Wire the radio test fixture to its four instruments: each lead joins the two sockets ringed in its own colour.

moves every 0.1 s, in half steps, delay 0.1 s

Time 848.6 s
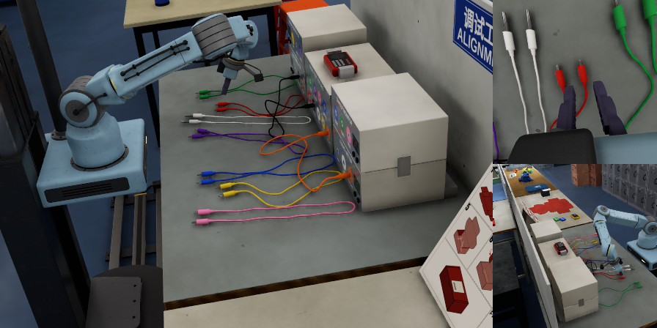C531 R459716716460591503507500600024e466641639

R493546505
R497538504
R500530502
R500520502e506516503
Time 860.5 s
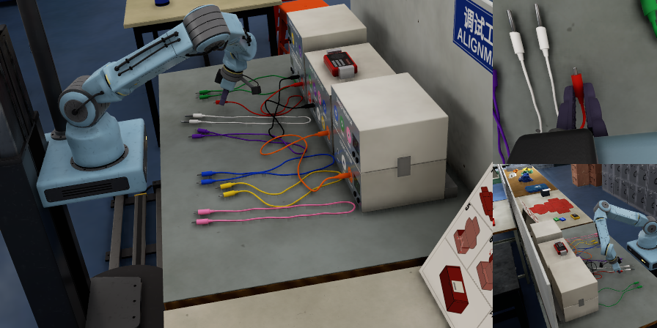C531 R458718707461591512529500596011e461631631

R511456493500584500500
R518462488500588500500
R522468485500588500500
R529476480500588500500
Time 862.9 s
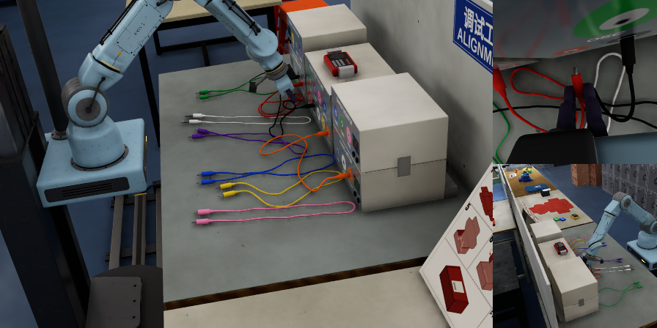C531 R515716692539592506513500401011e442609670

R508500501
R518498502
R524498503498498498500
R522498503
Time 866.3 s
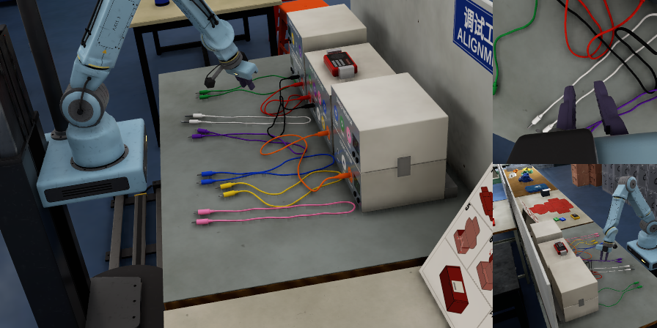C531 R476701695525592531578499438025e425591643

R451500507502424500500e532526415
R447502507502416502500
R443506506502410502500
R442508508502408500500
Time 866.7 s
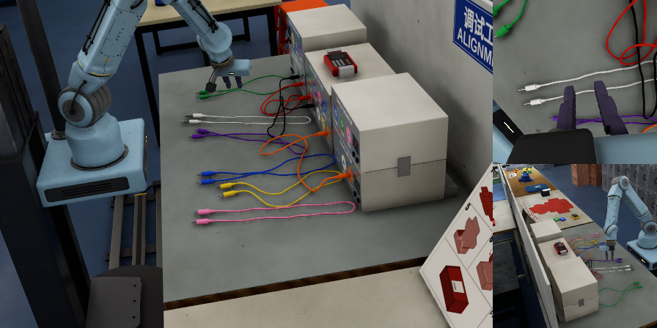C531 R465702696503592540600500492025e432598626

R441510506502408500500
R443514506500408502500
R445520505500408502500
R449524505500410502500
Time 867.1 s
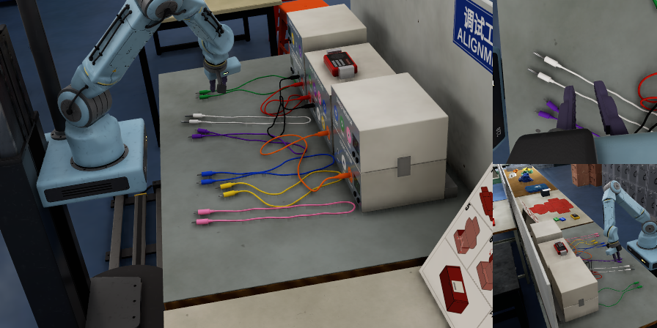C531 R452704698477592533581500558025e443609620

R455528504500416500500
R466532501500424500500
R472536500500442502500
R480538499500466502500
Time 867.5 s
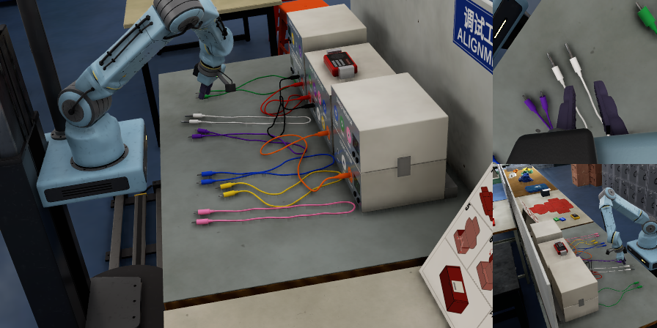C531 R443711698462592513534500594025e452618626

R486528500500484500500
R494514499
hold
hold
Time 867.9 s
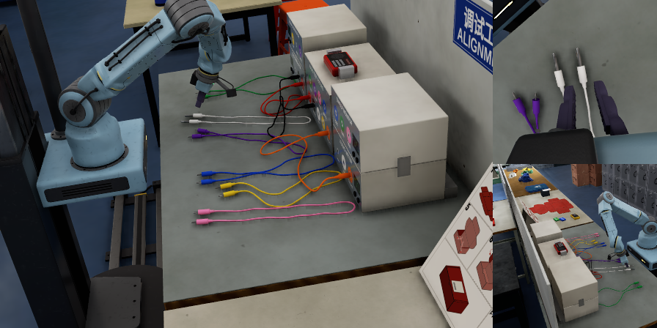C531 R440716698460591509523500597025e454620628

hold
hold
R493518505502500500500
R489538509
R491544507
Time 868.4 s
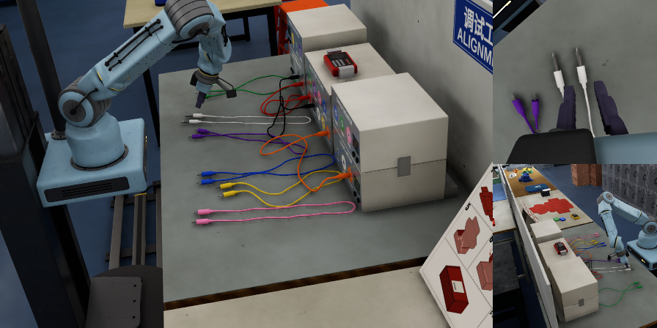C531 R439719699460591510523500597025e456622630

R497538504
R500528502
R500520502
R500510502
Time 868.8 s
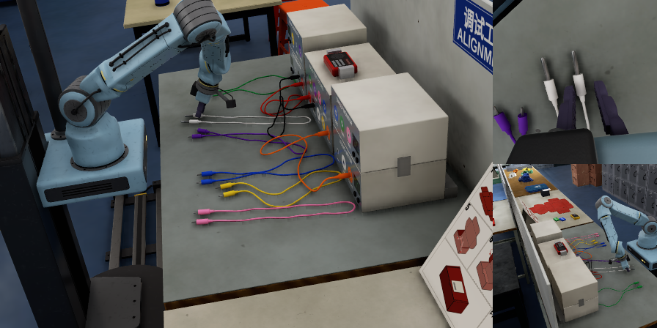C531 R438726700460591510523500597025e459626633

hold
hold
R500502500500500500476
hold
hold
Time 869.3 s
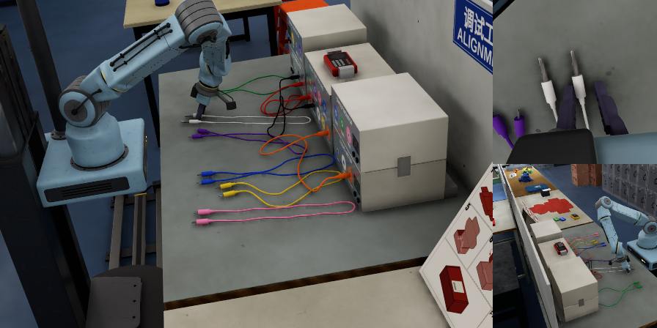C531 R438727700460591510523500597022e459626633

hold
hold
hold
hold
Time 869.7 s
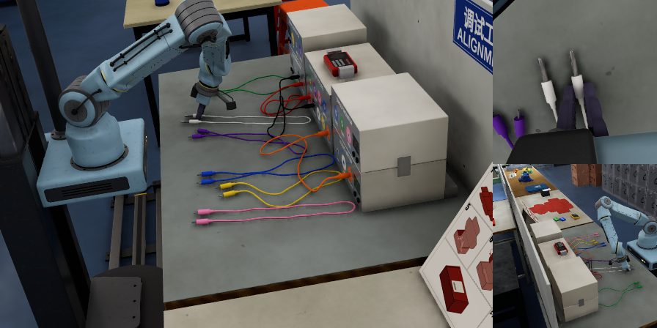C531 R438727700460591510523500597011e459626633

hold
R500482500
R502462498500506500500
R509446493500528500500
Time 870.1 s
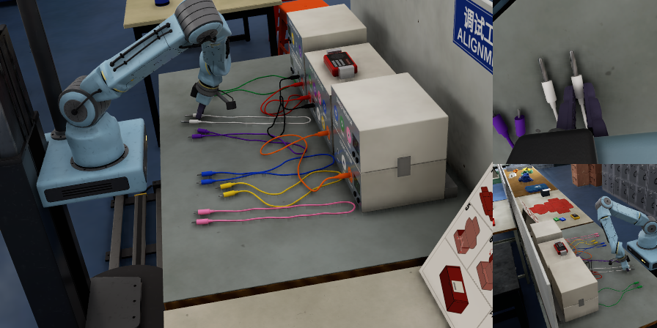C531 R438724700460591510523500597011e457624631

R516440488500552500500
R527444477500568500500
R539454467500578500500
R546466460500584500500
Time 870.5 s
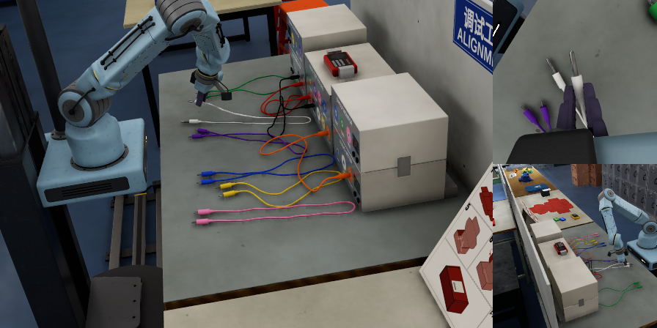C531 R443712696468591525562500579011e445611619

R550476456500584500500
R557484453500582500500
R561488452500584500500
R559494453500582500500
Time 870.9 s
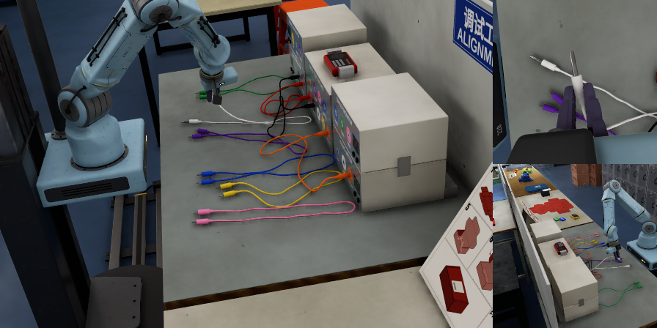C531 R455707686489591540597500526011e433602613

R563498452498584500500
R565502452498584500500
R567506454500584500500
R568508459500584500500
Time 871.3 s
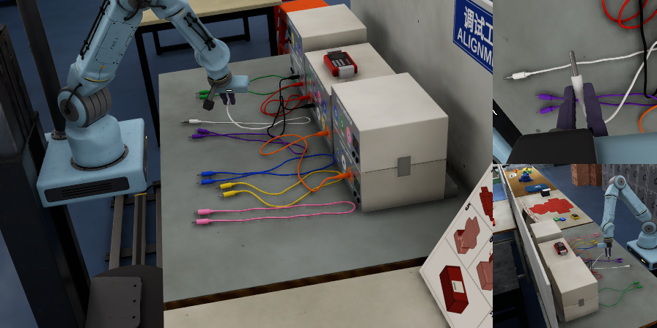C531 R469707675515591538593501463011e426595620

R568510461498584500500
R569512465498578500500
R569514467498572500500
R583520469500570500500
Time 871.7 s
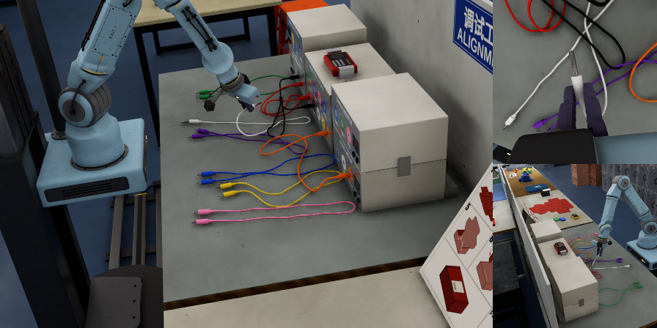C531 R484709666533591523555501416011e428593637

R598526473500566500500
R601528483498546502500
R598526495498528502500
R578518502
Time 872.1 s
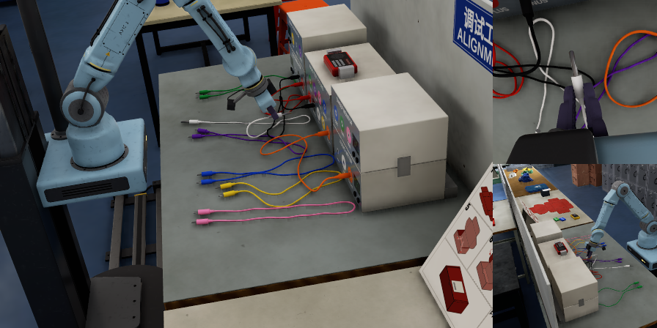C531 R505714661539592507516501401011e439602651

R554510507500502500500
R529504506
R512504504
hold
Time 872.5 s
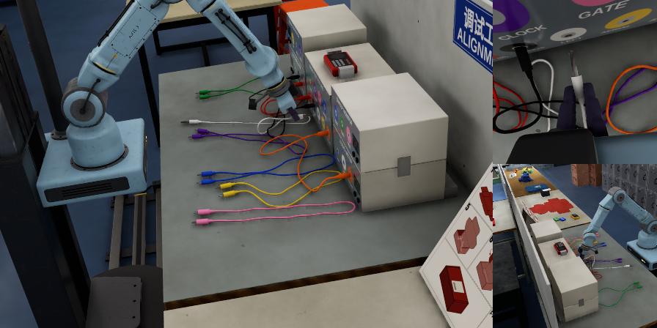C531 R515716662539592506513501401011e443606652

hold
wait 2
R500500502
hold
hold
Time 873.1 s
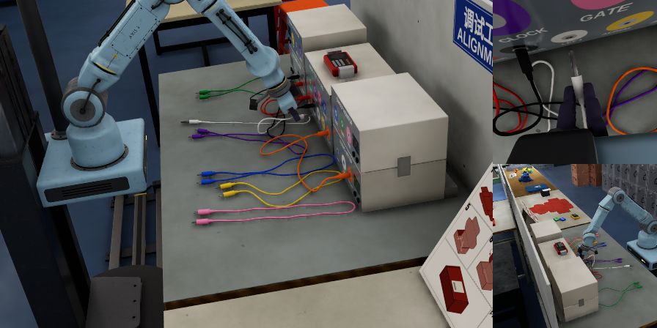C531 R515716662540592506513501401011e443606652

hold
R508498499498500500500
R518496500
R520498503
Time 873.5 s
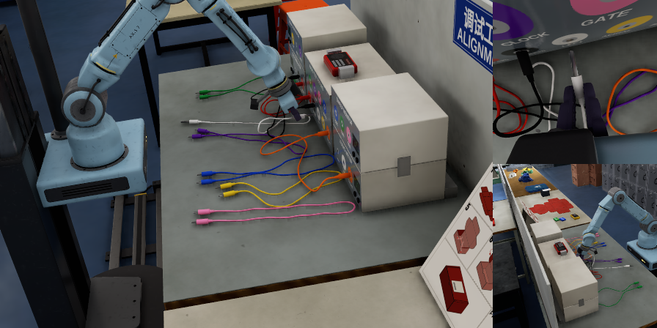C531 R517716662540592505513500401011e443606653

R518500500
R520500503
R524498503
R524500503
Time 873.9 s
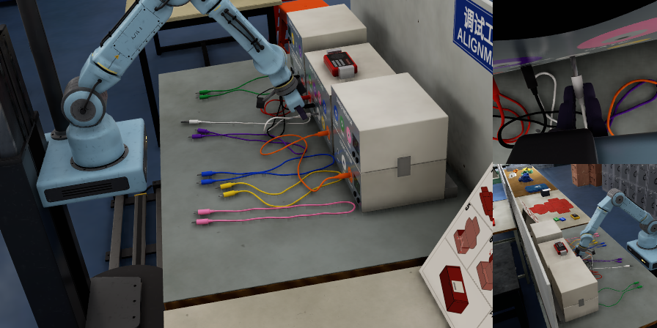C531 R521716663539592505513500401011e445609654

R524500503500500498500
R526500503
R526500503
R530498504
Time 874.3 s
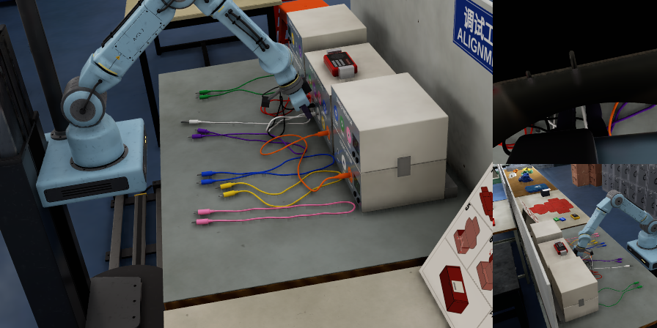C531 R525716663539592505513500401011e447611654

R528498504
hold
hold
R508498501
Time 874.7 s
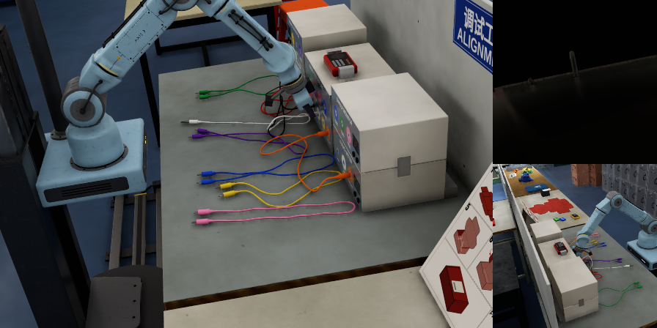C531 R526716663538592505512500401012e448612655

R498498500
R496498499
hold
hold
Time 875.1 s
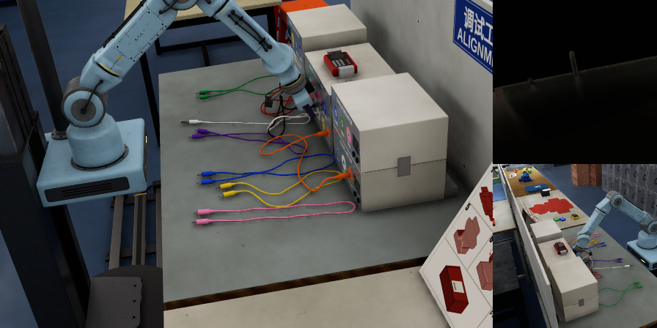C531 R526716663540592505513500401012e448611654

R496498499500500500513
hold
hold
hold
hold
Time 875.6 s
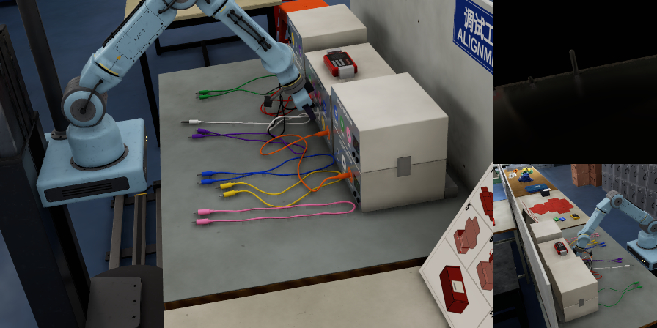C531 R526716663540592505513500401025e447611654

hold
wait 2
R488486500
R472470500
R447458503
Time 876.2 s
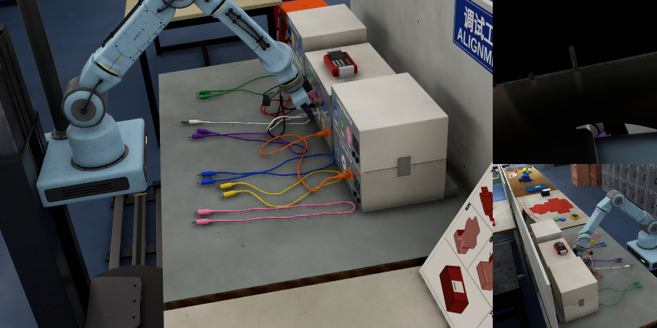C531 R523712663540592505513500401025e444607654

R423460506500498500500
R397462512500490500500
R382466519500480500500
R388474523500460500500
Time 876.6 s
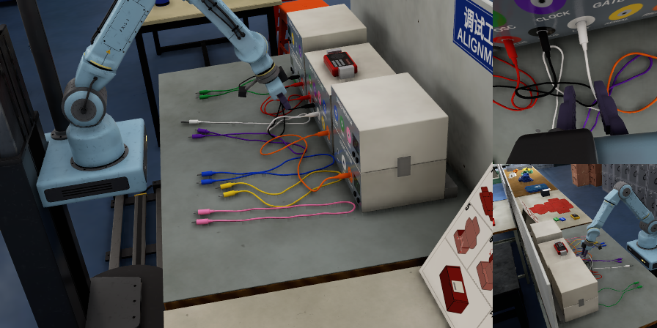C531 R502704666540591508520500402025e429594652

R402484525500440500500e452466433
R420490524500432500500e469480427
R432494523500430500500e484492427
R441496522500426500500e492500426
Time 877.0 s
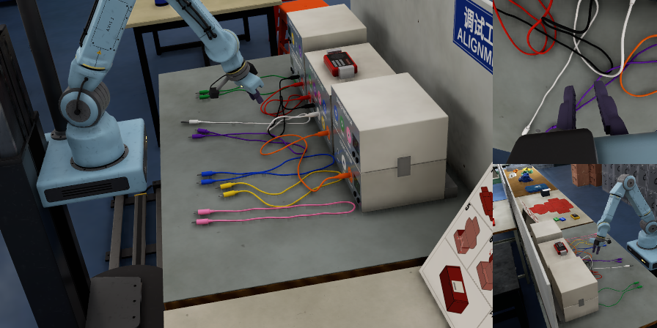C531 R483701671532591525562499422025e421589638

R438498524500418502500
R434500525502410502500
R432502527502406500500
R436504526502408500500
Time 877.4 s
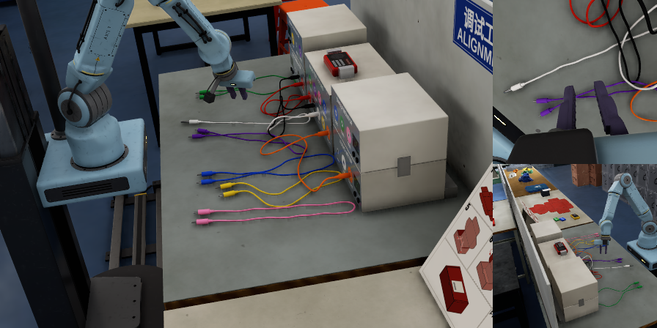C531 R469701676510592539597499476025e422592623

R436506528502408502500e524522471
R436508526502408502500
R436512528502408500500
R438516526500408500500
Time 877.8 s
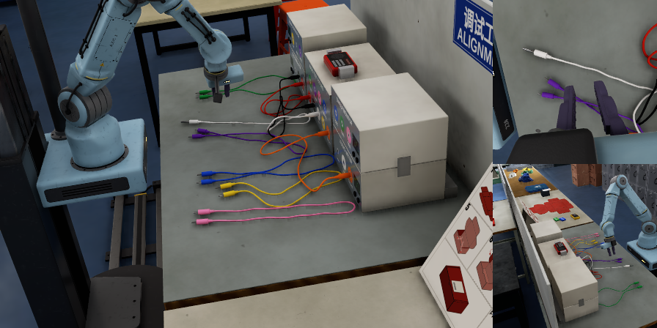C531 R454703682483591536590500544025e428597619

R442522525500410502500
R446526523500414502500
R455532518500420502500
R462534513500430500500
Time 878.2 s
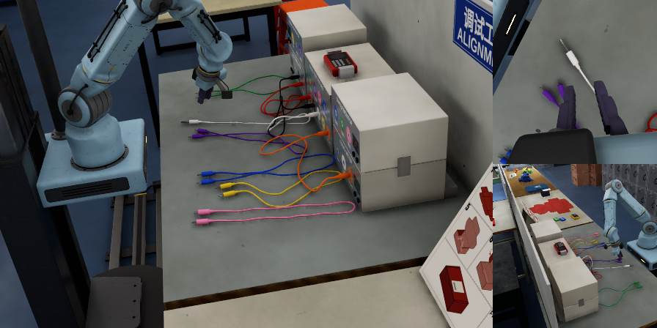C531 R442709687463591517543500590025e439604625

R475536507500456500500
R481534504500476500500
R492522503
hold
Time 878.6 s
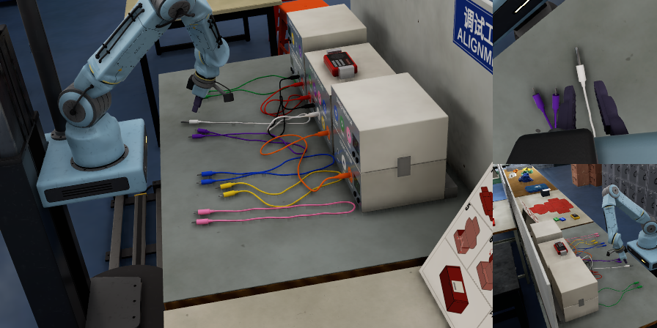C531 R438716688460591508522500598025e445609630

hold
R498502502
R492520503
R487538504502502500500
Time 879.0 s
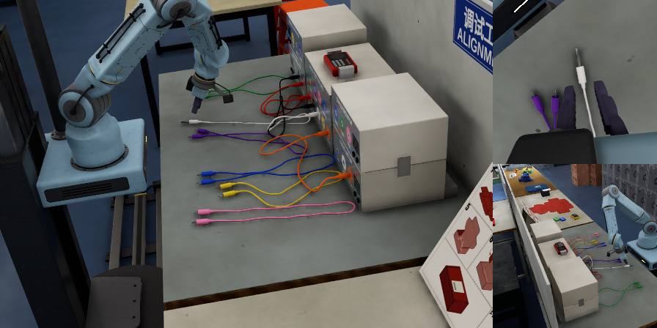C531 R437718689461591509522500598025e446610631

R491542505
R497538504
R500528502
R500520500
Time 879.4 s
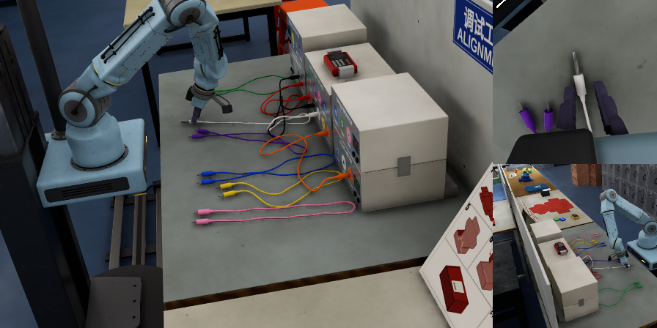C531 R436726690460591510523500597025e451615634

R500510500
hold
R500502500500500500476
hold
hold
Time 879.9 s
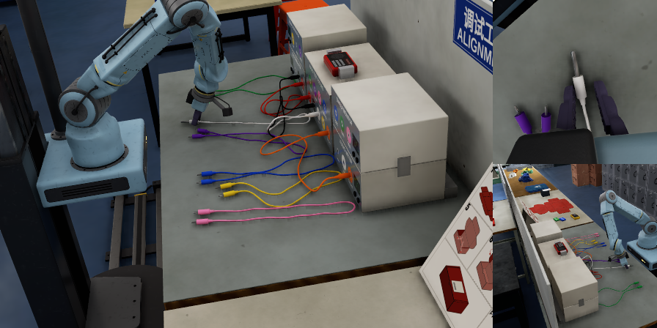C531 R436727690460591510523500597022e451615634

hold
hold
hold
hold
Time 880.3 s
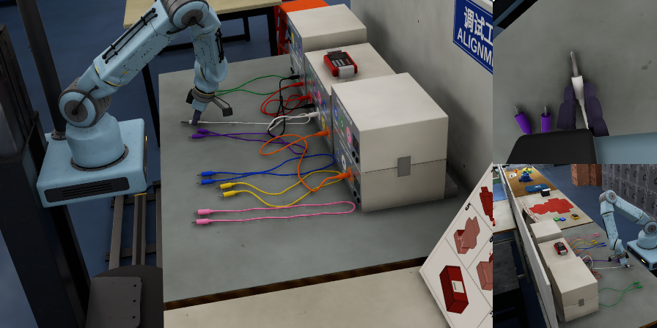C531 R436727690460591510523500597012e451615634

hold
R502480498500502500500
R505458495500506500500
R513442476500526500500
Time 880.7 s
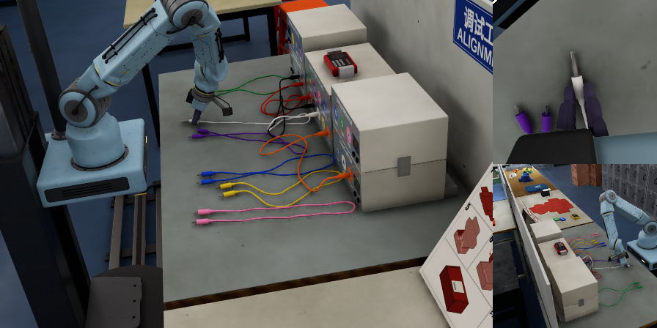C531 R436724689461591510524499597012e449612632

R524438455500548502500
R537444432500564502500
R547458418498574500500
R551472408498578500500
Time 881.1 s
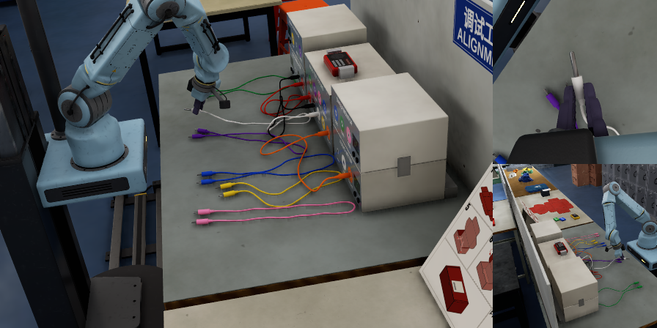C531 R443711678467591524559500581012e434602615

R553478404500578500500
R555486406500576500500
R557490407500576500500
R559494403498576500500
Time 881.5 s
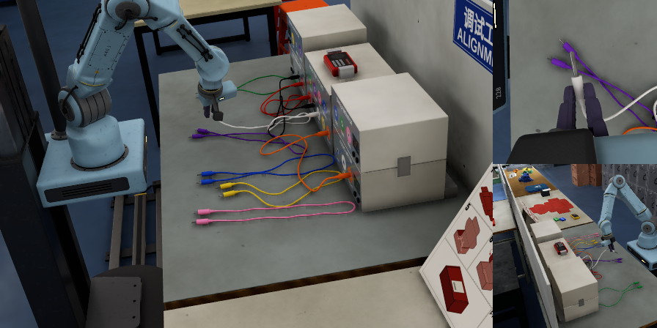C531 R455707657486591538594500534012e419598602

R564496402498578500500
R563498404500578500500
R565500404500576500500
R565504406498574500500
